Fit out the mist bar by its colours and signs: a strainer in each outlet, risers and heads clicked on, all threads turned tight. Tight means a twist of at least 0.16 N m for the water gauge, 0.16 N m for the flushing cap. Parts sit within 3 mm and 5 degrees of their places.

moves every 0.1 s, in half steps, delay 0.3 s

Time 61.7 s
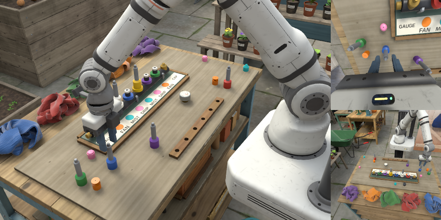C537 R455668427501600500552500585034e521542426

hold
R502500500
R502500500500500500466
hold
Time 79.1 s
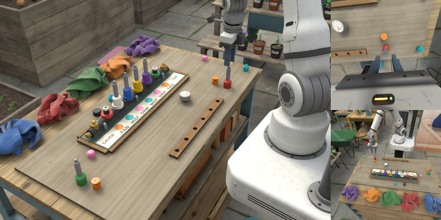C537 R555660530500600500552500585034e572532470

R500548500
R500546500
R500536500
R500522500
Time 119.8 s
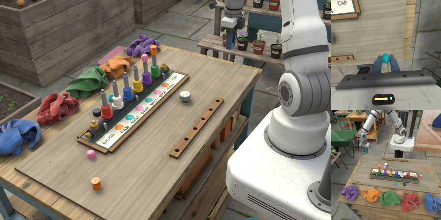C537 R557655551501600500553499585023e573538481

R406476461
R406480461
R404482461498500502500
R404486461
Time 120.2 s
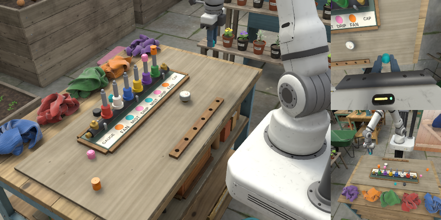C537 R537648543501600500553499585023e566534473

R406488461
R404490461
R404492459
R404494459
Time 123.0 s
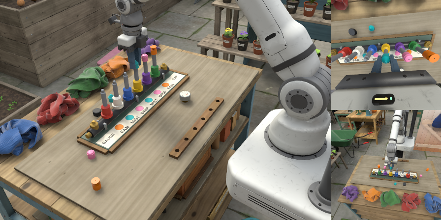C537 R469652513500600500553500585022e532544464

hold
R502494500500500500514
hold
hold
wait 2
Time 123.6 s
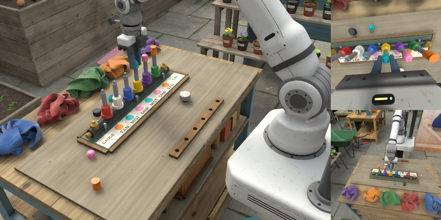C537 R469652513501600500553500585026e532544464

hold
R500488500
R500464500500502500500
R492450499500508500500
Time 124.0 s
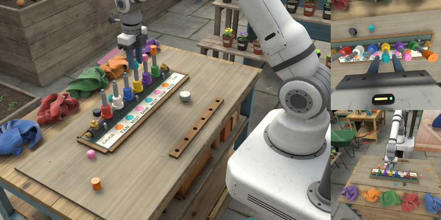C537 R469651513501600500553500585036e532544464

R478454498500516500500
R458474500500524500500
R442498499500530500500
R438516498500534500500
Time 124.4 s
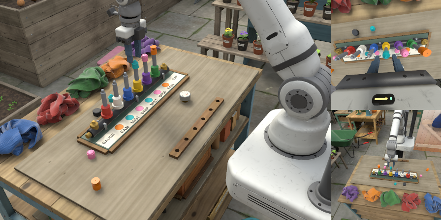C537 R468643513501600500556500583036e534542463

R442528497500536500500
R450536499500538500500
R460542500500538500500
R468548499500538502500
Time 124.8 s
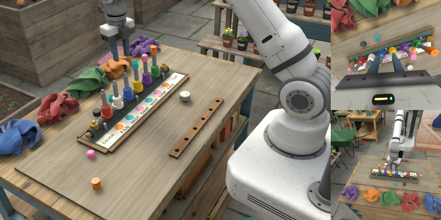C537 R456644513501600500574499567036e527547464

R472552499500536502500
R478556498500536500500
R482560500500538500500
R488564499500538502500
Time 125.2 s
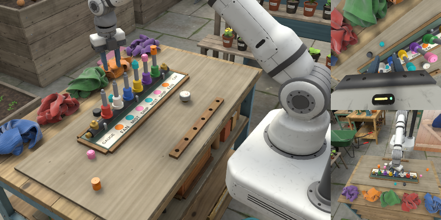C537 R447654513501600500590499544036e519556466

R492568499500536502500
R496566500500530500500
R496556500500522500500
R498536500500514500500
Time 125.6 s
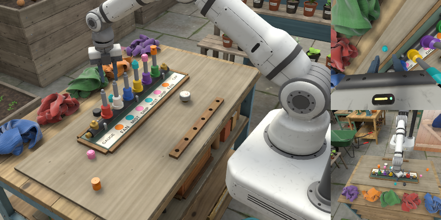C537 R444667512501600500599499517036e514564468

hold
hold
hold
hold
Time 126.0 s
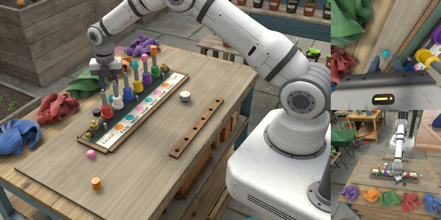C537 R443678512501600499600499502036e510570470

R500522500
R500542500
R500548500
R500538500502500502500
R502522500
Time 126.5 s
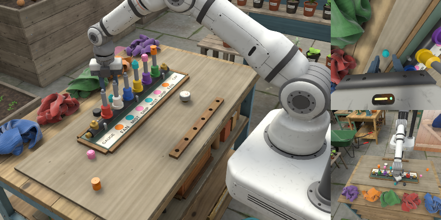C537 R443678513501600499600499502036e510571470

hold
hold
R500498500500500500464
hold
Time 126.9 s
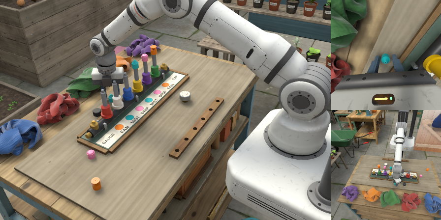C537 R443687512500600500600500502036e508575471

hold
hold
hold
hold
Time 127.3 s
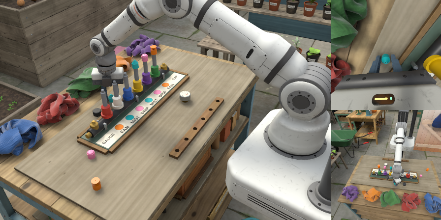C537 R443687513500600500600500502026e508575472

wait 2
R500478500
R500452500
R502424500
R502410498500498500500
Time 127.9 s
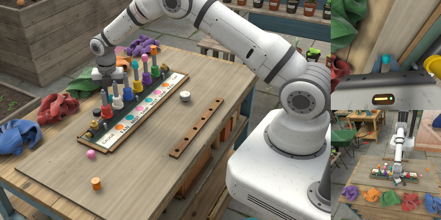C537 R443687513500600500600500502023e508575471

R503400494500486500500
R505400486500476498500
R512408473498470498500
R516418458498466500500
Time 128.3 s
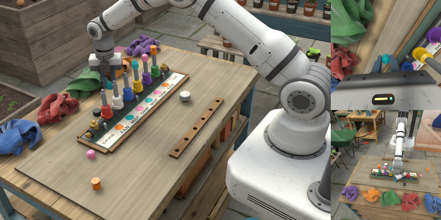C537 R443670512500600500600500504023e512567469

R523434442500464500500
R530450429500466500500
R531470427500470498500
R528486431500476498500
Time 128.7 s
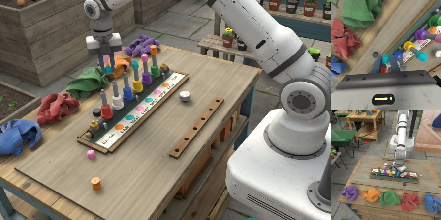C537 R446651506500600500596500527023e518555463

R519504450500484500500
R511514471498490500500
R505512489
R500504498500498500500
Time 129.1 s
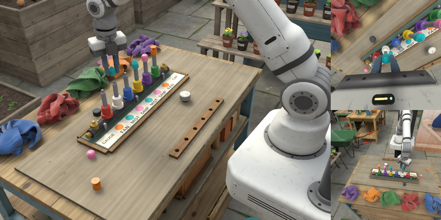C537 R452645490501600500588499547023e526544454

hold
hold
R500508500
R500518500
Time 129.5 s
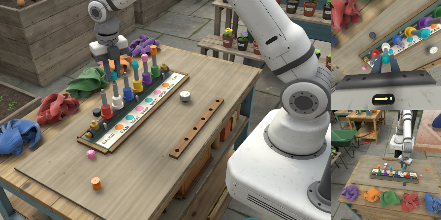C537 R453647488501600500587500550023e526543452

R500524498
R500526498
R500530500
R500536500
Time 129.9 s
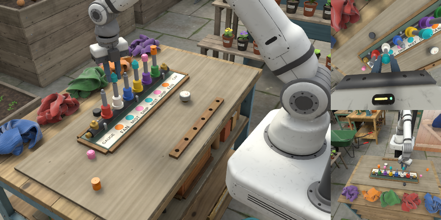C537 R453650488500600500587500550023e526544453

R502536500
R502524500
R500510500
R500496500
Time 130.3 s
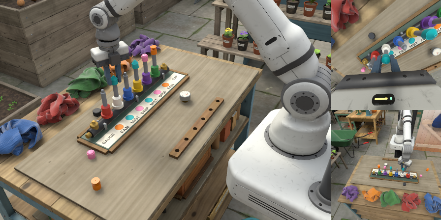C537 R453652488500600500587500550023e524545453

R502494500
hold
hold
R500492500500500500514
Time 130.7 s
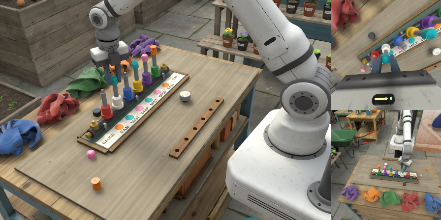C537 R453652488501600500587500550023e525545453

hold
hold
R502498498
R500498500
R500480500
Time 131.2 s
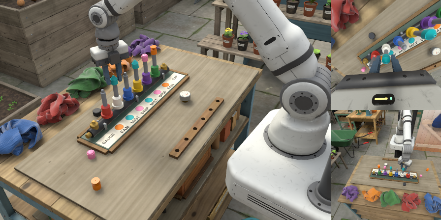C537 R453651488500600500587500550034e525544453

R502458496
R500452478500498500500
R496460454500494500500
R493478426500490500500
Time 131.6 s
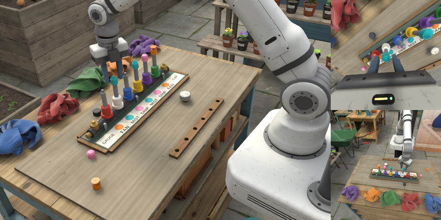C537 R453648488500600500587500550037e526544453

R491492406500488500500
R490500396500486498500
R490504394500484500500
R490510396498484500500
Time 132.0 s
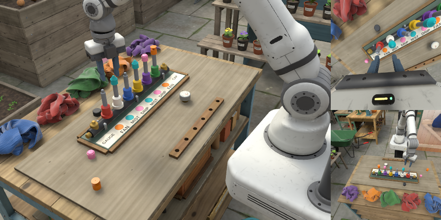C537 R452641476500600500584500554037e529539447

R492512396498484500500
R490516396498482500500
R490520396500482500500
R491528398500482500500
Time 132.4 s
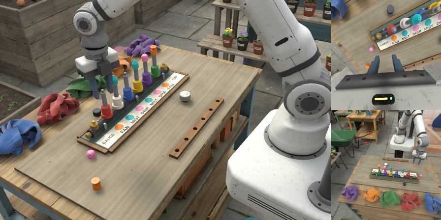C537 R450642453501600500577499564037e529537437

R491534402498482500500
R491544408498484500500
R494552414498484500500
R493560424500486500500
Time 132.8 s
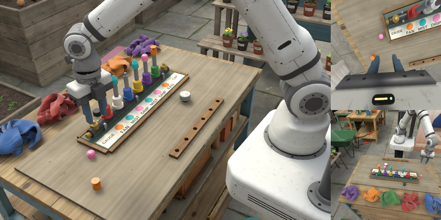C537 R448648431501600500568499574037e527538428

R494568438500486500500
R496576454498488500500
R497578468498490500500
R498568482500492500500
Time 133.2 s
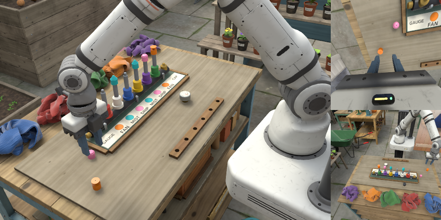C537 R447660413501600500559499581037e521542420

R499550490
R502526498500498502500
hold
R500498500
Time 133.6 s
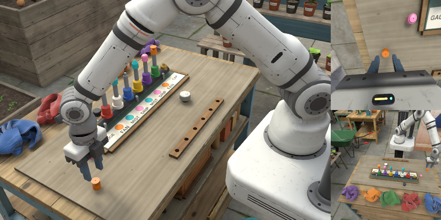C537 R446675407501600500553499585037e513550415

hold
R500504500
R500520500
R500538500
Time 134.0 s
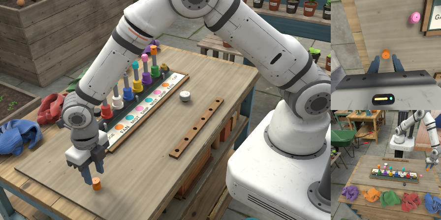C537 R446677407500600500552500585037e511552415

R498544500
R498538500
R500522500
hold
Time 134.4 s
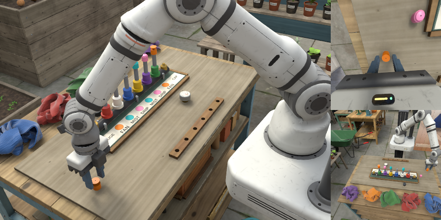C537 R446683407501600500552500585037e509554415

hold
R502498500500500500463
hold
R500500500
hold
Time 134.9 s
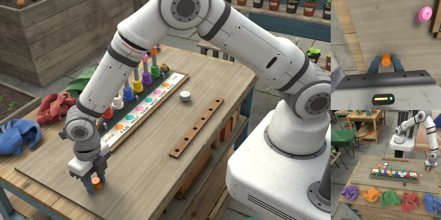C537 R446687407500600500552500585037e507557414

hold
hold
hold
hold
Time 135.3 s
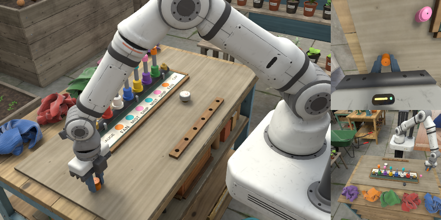C537 R446687407501600500552500585023e507557414

R500474502
R501446506
R501420514
R500408524
R500408540
R501416554
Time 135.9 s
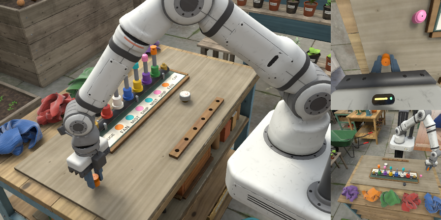C537 R446681408500600500553500585023e509554415

R500426568
R499434580
R499446593
R499456600
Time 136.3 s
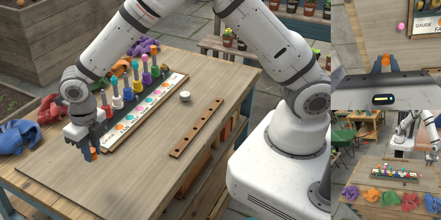C537 R446662416500600500552500585023e519544420

R500466604
R500474606
R500482608
R500488608
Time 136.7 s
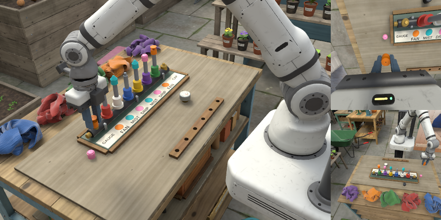C537 R445650435500600500553500585023e524540429

R500492606
R499496597
R499508572
R500516544
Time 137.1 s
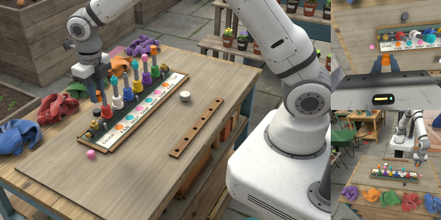C537 R445645459501600499553500585023e524541439

R500512518
R500504504
hold
hold
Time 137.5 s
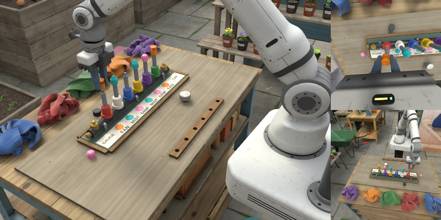C537 R445647475501600499553500585023e523544447

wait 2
R500506500
R502514500
R502522500
R500526500
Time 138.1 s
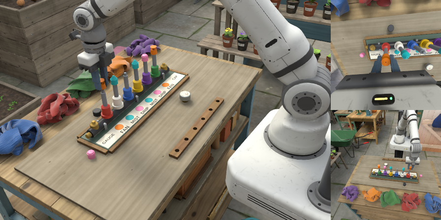C537 R445647475501600500553500585023e522544447

R502530500
R502536500
R500534500
R502526500
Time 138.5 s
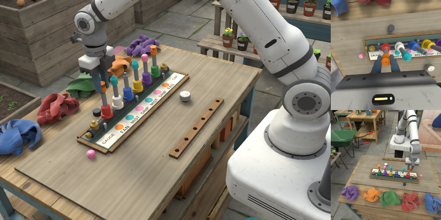C537 R445650475500600500553500585023e521545447

R502512500
R502498500
R502494500
hold
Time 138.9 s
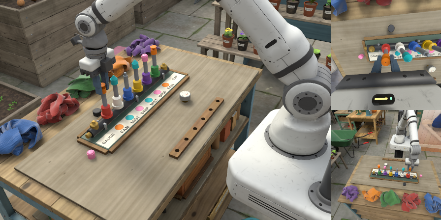C537 R445652475500600500553500585023e521546447

hold
R500494500500500500514
hold
R502496500
hold
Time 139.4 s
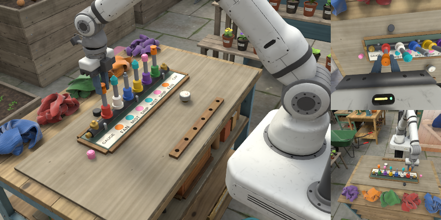C537 R445652475501600500553500585023e521546447

R500488500
R500462500
R499436494500496500500
R499422488500488500500
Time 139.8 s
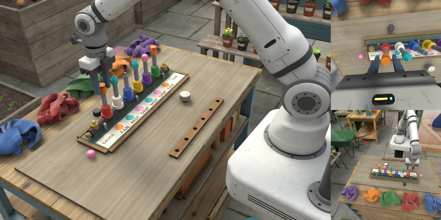C537 R445651475500600500553500585037e521545447

R493434471500478500500
R487462447500472500500
R483490429500470500500
R483508423500466498500
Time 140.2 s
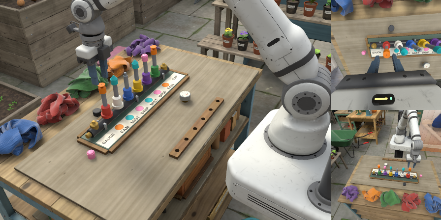C537 R445639474501600500549500587037e525542445

R483522425500462500500
R484534431500462500500
R486542439500462500500
R489550447498462500500
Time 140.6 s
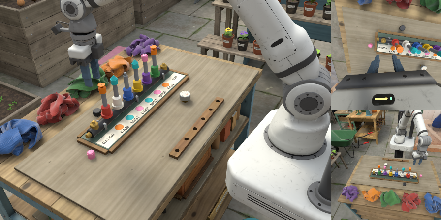C537 R442635461501600500528500596037e525540439

R490558455498462500500
R490564463500462500500
R493572469500462500500
R494576476500464502500
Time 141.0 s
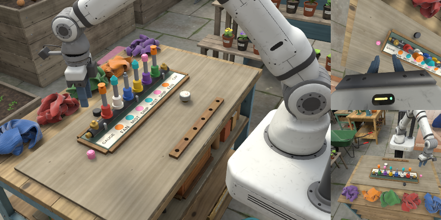C537 R439644447501600500499500600037e521543434

R496582482500464502500
R497588486500464500500
R499582490500468500500
R500566496500478500500
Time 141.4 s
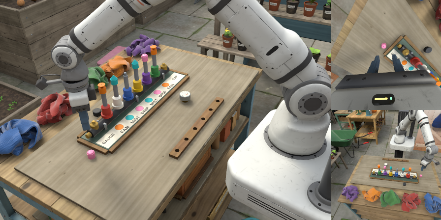C537 R437659440501600500471500596037e514549432

R500540498500488500500
R500516500
hold
hold
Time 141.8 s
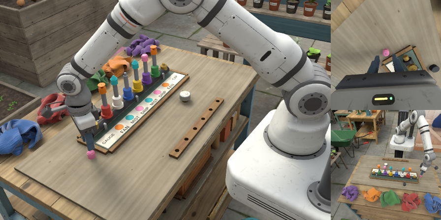C537 R437677438501600500450500586037e507556431

hold
R500518500
R500536500
R500540500
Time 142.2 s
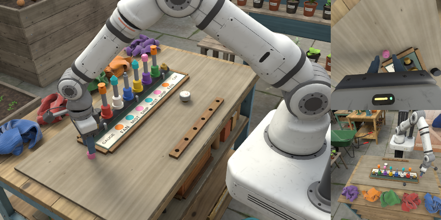C537 R437679438501600500448500585037e506558431

R498532500
R500518500
hold
hold
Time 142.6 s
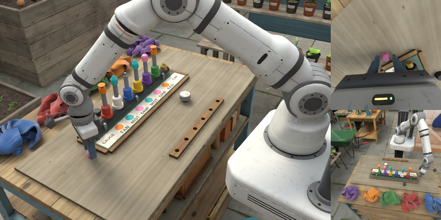C537 R437685438501600500448501585037e504561431

R502500500498500500463
R500500500
hold
hold
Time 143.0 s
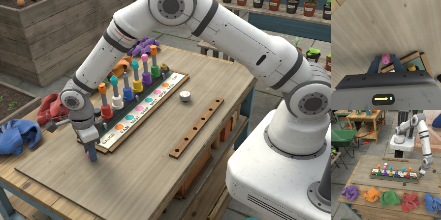C537 R437687438501600500448500586037e503562431

hold
hold
hold
hold
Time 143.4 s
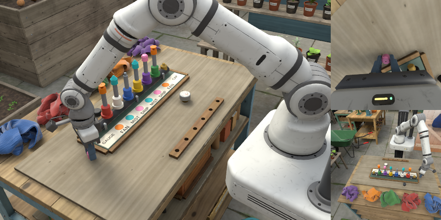C537 R437687438501600499448501586023e503562432

R502474500502504500500
R502446502502508500500
R505418508500516500500
R505404516498522500500
R508398525500526500500
R515402535500530500500
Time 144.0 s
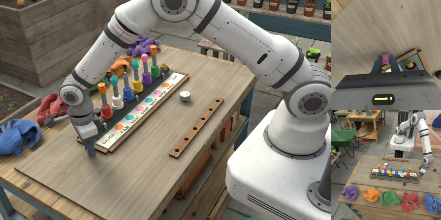C537 R437682438501600500451500587022e505559431

R521410548500532500500
R524418562500532500500
R527428572500534500500
R532438579500536498500
